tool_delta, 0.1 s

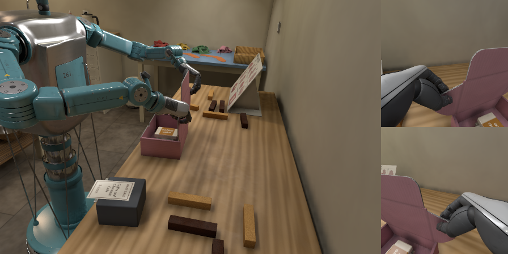R -17 384 811, 9 74 66, 99 0 -14, 0, tips 15 39 124, 21 52 125, 4 53 125. L 19 384 1097, -8 74 -67, -99 0 12, 0, tips 15 -39 124, 20 -52 125, 4 -53 125. Base. Camera 576, 2 46 89, 100 -5 0

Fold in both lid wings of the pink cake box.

R500495501487500514501t501515494i499489496m501495498 L500504501512499485501t501484494i500511496m500506498 B500500500
